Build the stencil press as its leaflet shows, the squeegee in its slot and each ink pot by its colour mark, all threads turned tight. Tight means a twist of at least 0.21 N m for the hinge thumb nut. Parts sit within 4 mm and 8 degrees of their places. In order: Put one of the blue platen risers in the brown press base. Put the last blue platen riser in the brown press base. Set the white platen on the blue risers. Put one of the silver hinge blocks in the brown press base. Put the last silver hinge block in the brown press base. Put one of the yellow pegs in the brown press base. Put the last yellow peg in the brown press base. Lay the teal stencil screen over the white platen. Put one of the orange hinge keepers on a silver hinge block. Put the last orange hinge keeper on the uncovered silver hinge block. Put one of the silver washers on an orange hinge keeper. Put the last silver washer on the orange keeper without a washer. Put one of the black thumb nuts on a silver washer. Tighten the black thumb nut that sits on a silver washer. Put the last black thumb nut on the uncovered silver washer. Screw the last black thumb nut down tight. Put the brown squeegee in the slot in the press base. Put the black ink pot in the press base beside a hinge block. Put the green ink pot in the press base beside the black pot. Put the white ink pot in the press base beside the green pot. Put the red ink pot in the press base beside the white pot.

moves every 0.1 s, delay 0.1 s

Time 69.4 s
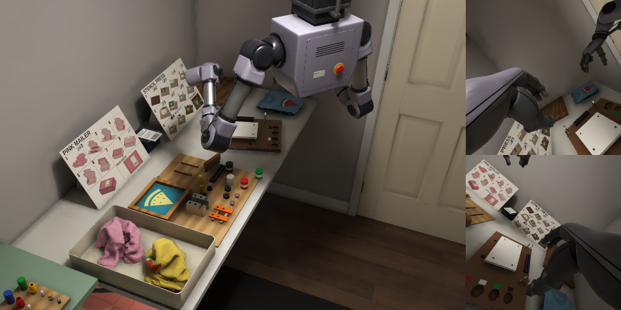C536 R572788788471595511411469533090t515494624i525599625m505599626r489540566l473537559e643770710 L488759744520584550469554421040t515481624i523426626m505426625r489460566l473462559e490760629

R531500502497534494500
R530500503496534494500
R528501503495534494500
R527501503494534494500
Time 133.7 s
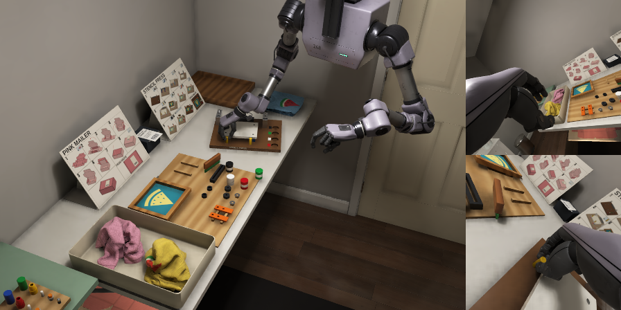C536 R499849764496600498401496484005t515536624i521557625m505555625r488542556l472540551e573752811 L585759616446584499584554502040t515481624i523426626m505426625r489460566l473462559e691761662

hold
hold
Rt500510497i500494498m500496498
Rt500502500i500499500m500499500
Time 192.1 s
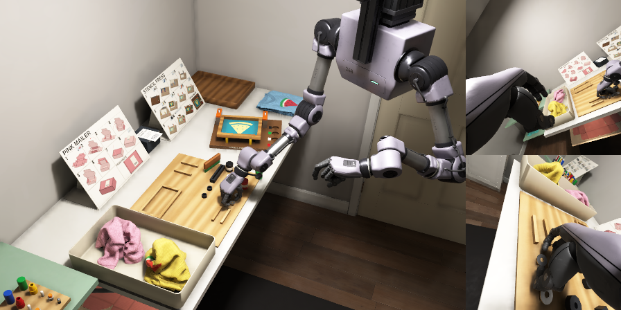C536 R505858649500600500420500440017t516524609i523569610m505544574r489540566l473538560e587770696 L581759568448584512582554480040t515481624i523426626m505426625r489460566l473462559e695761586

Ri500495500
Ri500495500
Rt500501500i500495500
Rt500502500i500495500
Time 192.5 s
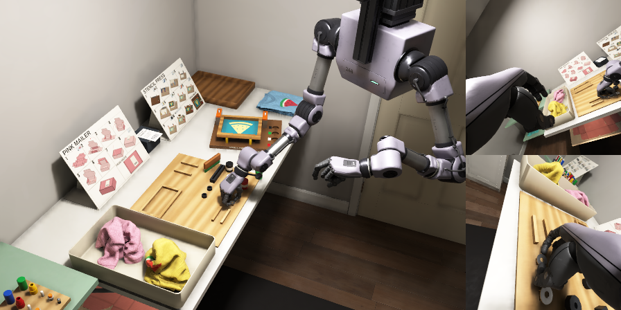C536 R505858649500600500420500440009t516528609i522562610m505544574r489540566l473538560e587770696 L581759568448584512582554480040t515481624i523426626m505426625r489460566l473462559e695761586

Rt500499500i500499500
Rt500502498i500498498m500500499r500500499l500500499
Rt501504498i500497497m500500497r500500497l500500497
Ri500497498
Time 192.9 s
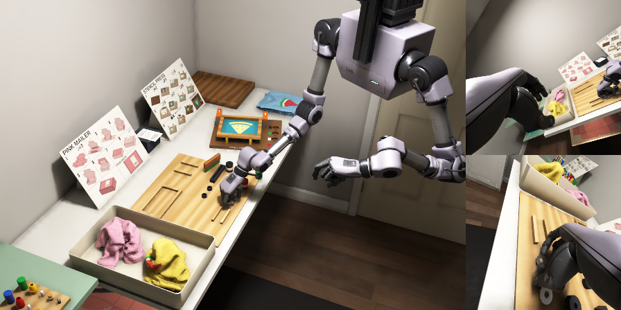C536 R505858649500600500420500440008t516528608i522560609m505544574r489540565l473538559e587770696 L581759568448584512582554480040t515481624i523426626m505426625r489460566l473462559e695761586

Rt501505499i500495499m500500497r500500497l500500497
Rt500505499m500500497r500500497l500500498
Rm500500497l500500498
Rm500500497r500500497l500500498
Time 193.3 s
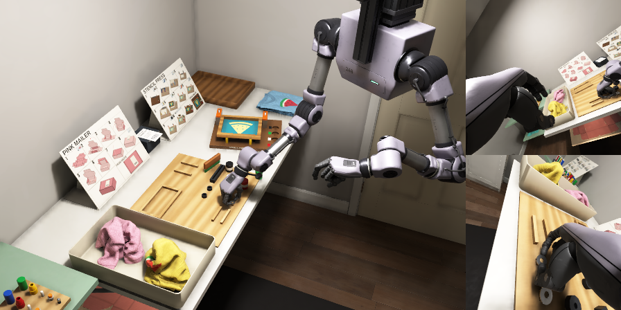C536 R505858649500600500420500440008t515528609i522559610m505544570r489540561l473538556e587770696 L581759568448584512582554480040t515481624i523426626m505426625r489460566l473462559e695761586

R500495500500499500500
R500485500500498500500t501505498m500500497r500501498l500501498
R500472503500493500500
R501459507500485500500
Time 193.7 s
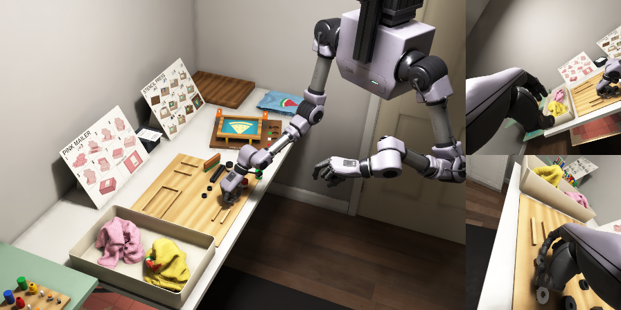C536 R505854649500600500421500438008t515529609i522559610m505544566r488541559l473538553e588771697 L581759568448584512582554480040t515481624i523426626m505426625r489460566l473462559e695761586

R505453518500477500500i500495497m500501498r500501499l500501499
R511453532500472500500
R517464547500470499500
R521478557500469499500
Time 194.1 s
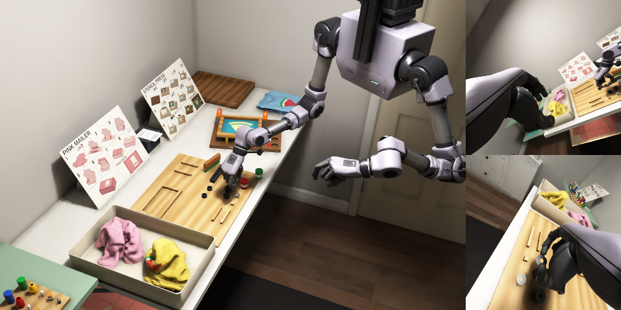C536 R508835659499600500445500416009t515528609i522559610m505545564r488542558l472539552e591772711 L581759568448584513582554480040t515481624i523426626m505426625r489460566l473462559e696760585

R523490562499469499500
R523496565499469499500
R523499567500469498500
R522500566500469498500
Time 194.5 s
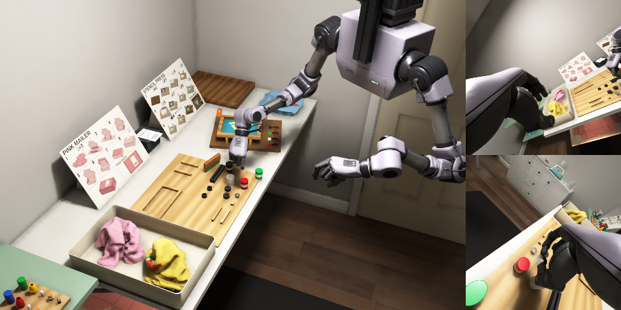C536 R517831684499600500486500401009t515528609i522559610m505545564r488542558l472539552e587764743 L581759568448584513582554480040t515481624i523426626m505426625r489460566l473462559e696760585

R522500564499470499500
R522500566499470499500
R522501566500470499500
R522500565500469499500
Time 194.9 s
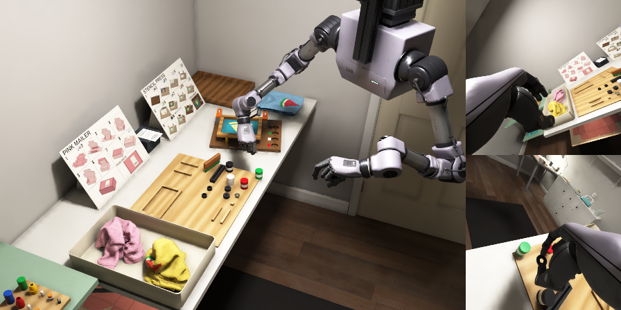C536 R526831710499600500528500404009t515528609i522559610m505545564r488542558l472539552e579746766 L581759568448584513582554480040t515481624i523426626m505426625r489460566l473462559e696760585

R522500565500470499500
R522500565500470499500
R522500566500470499500
R523500566501470499500
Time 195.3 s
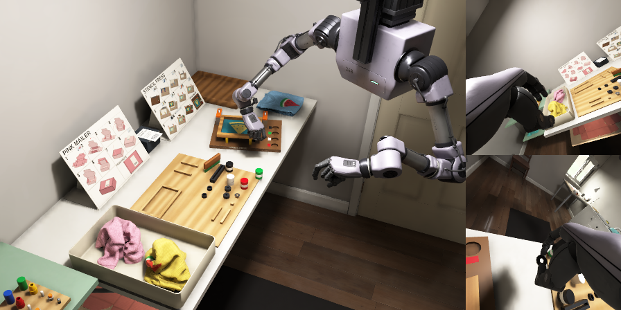C536 R535831737499600499566500425009t515528609i522559610m505545564r488542558l472539552e573732776 L581759568448584512582554480040t515481624i523426626m505426625r489460566l473462559e696760585

R523500566501470499500
R523500566501469499500
R521500563501471500500
R520500559501473500500
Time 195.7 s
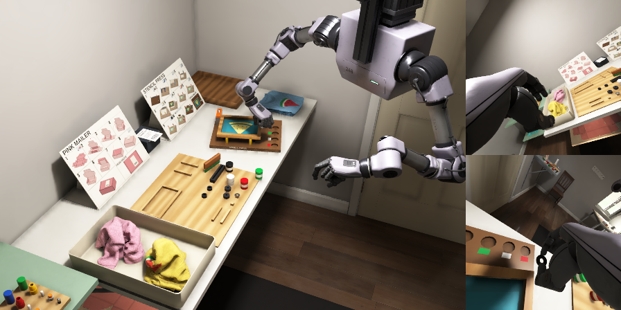C536 R545831763500600499591500459009t515528609i522559610m505545564r488542558l472539552e572724780 L581759568448584512582554480040t515481624i523426626m505426625r489460566l473462559e696760585

R517500550501477500500
R513500539501482500500
R507500525501488500500
R503500512
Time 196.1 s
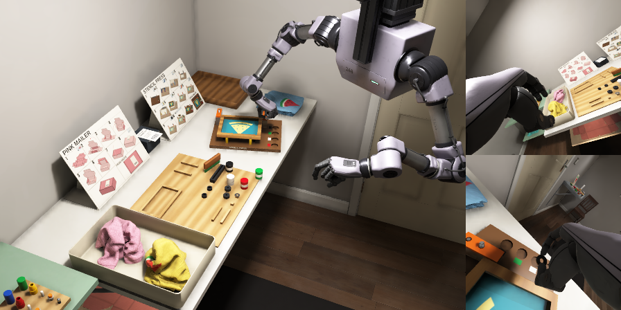C536 R551831782500600500599500488009t515528609i522559610m505545564r488542558l472539552e574719783 L581759568448584512582554480040t515481624i523426626m505426625r489460566l473462559e696760586

hold
hold
B499499500
R500500500 B495492500
B486479500
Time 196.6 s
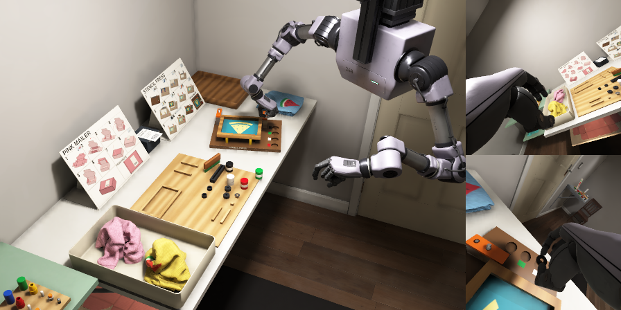C536 R551831783500600500600500490009t515528609i522559610m505545564r488542558l472539552e574719783 L581759568448584512582554480040t515481624i523426626m505426625r489460566l473462559e695761586

B478466500
B473458499
B473459499
B477466500
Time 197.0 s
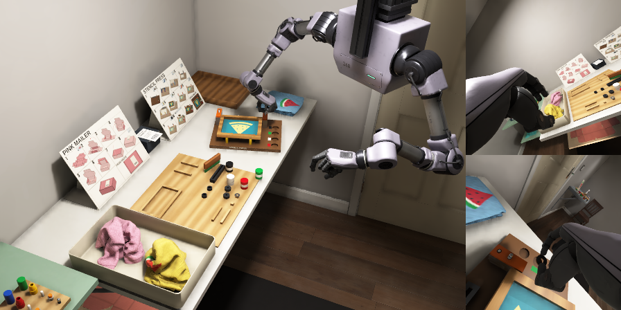C536 R551831797500600500600500490009t515528609i522559610m505545564r488542558l472539552e573719797 L581759582448584513582554480040t515481624i523426626m505426625r489460566l473462559e695760599

B487481500
hold
hold
hold
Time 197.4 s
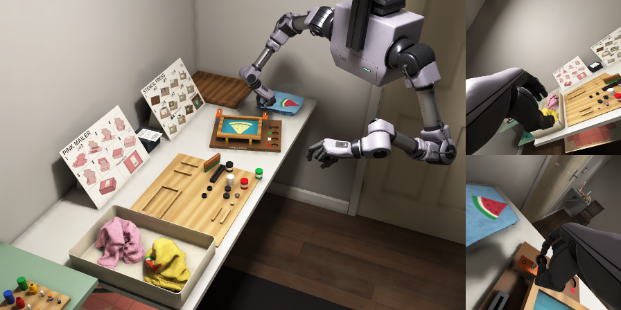C536 R550831809500600500599500490009t515528609i522559610m505545564r488542558l472539552e573719809 L580759594448584512582554480040t515481624i523426626m505426625r489460566l473462559e694761611

hold
hold
hold
R500506500
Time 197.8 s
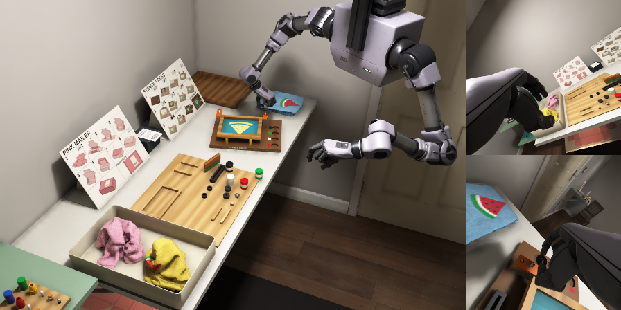C536 R550831808500600500599500490009t515528609i522559610m505545564r488542558l472539552e573719808 L580759593448584512582554480040t515481624i523426626m505426625r489460566l473462559e694761610

R500512500
R500515499
R500513500
R500508500
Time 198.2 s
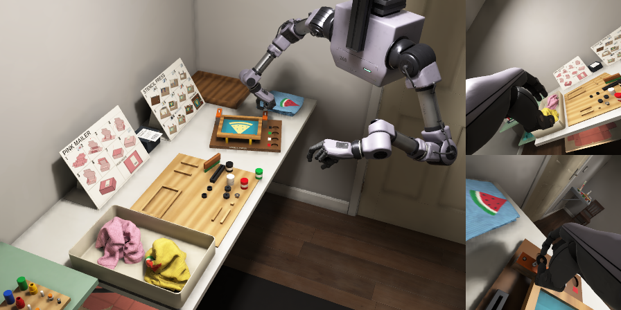C536 R550836808500600500599500490009t515528609i522559610m505545564r488542558l472539552e576725806 L580759593448584512582554480040t515481624i523426626m505426625r489460566l473462559e694761610

hold
hold
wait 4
R501500500
hold
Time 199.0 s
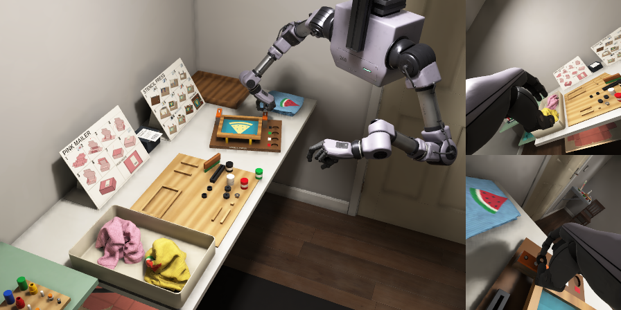C536 R550837808500600500599500490009t515528609i522559610m505545564r488542558l472539552e577728805 L580759593448584512582554480040t515481624i523426626m505426625r489460566l473462559e694761611

hold
hold
R500501499502500500500
R500502499505500499500
R501504499506500499500
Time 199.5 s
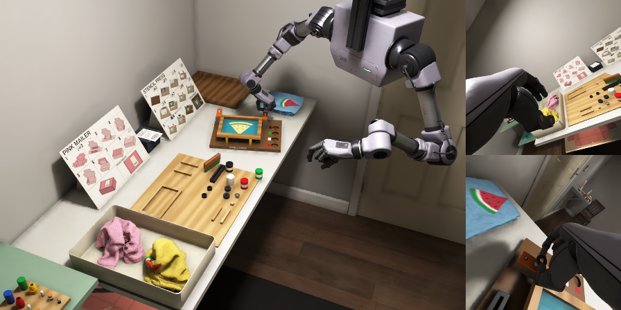C536 R550837808500600501599500490009t515528609i522559610m505545564r488542558l472539552e577728805 L580759593448584512582554480040t515481624i523426626m505426625r489460566l473462559e694761611

R500505500
R500506500
R500506500
R500506500
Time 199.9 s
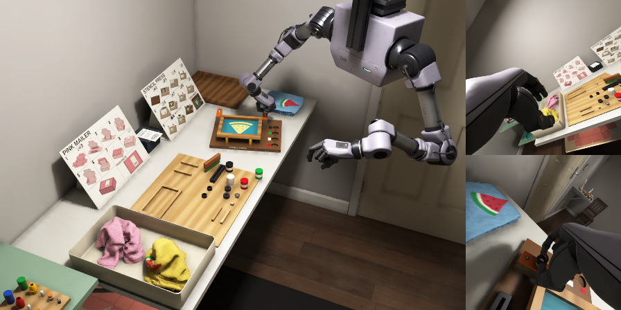C536 R551839808501600506599500490009t515528609i522559610m505545564r488542558l472539552e579732803 L580759593448584512582554480040t515481624i523426626m505426625r489460566l473462559e694761611

R500506500
R500506500
R500506500
R500506499
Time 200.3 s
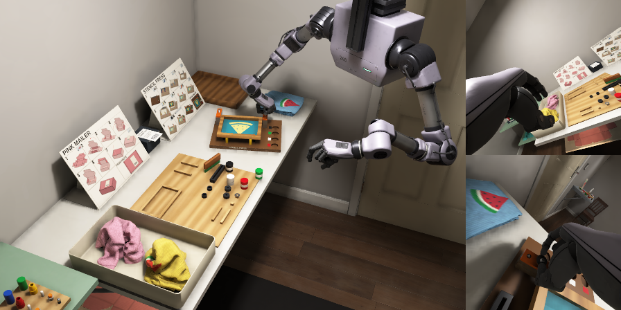C536 R550842808501600506599500490009t515528609i522559610m505545564r488542558l472539552e579735801 L580759593448584512582554480040t515481624i523426626m505426625r489460566l473462559e694761611

hold
hold
Rt502505499
Rt501502500i500498499
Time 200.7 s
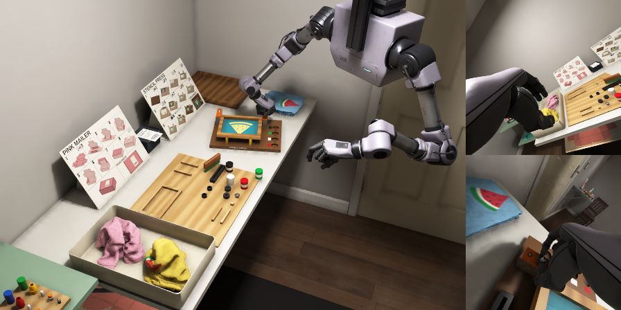C536 R550843808501600507599500490009t515528609i522559610m505545564r488542558l472539552e580737800 L580759593448584512582554480040t515481624i523426626m505426625r489460566l473462559e694761611

Rt499500500i500501500
Rt500499500
hold
Rt500498500i500502500
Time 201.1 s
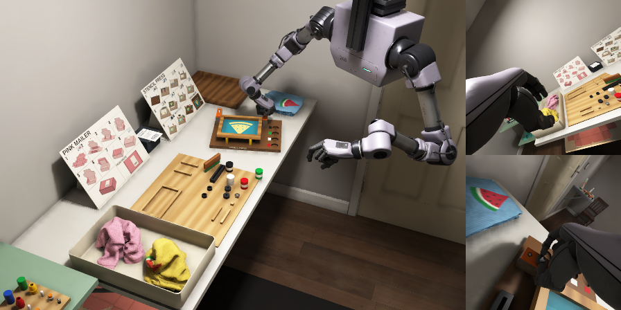C536 R550843808501600507599500490009t515528609i522560610m505545564r488542558l472539552e580737800 L580759593448584512582554480040t515481624i523426626m505426625r489460566l473462559e694761611

Rt500497500i500502500
Rt500494500i501506500m500500501r500500501l500500501
Rt500496500i501506500m500499505r500499504l500499504
Rt500499500m500499507r500499505l500499505
Rt500502500m500499507r500499505l500499504
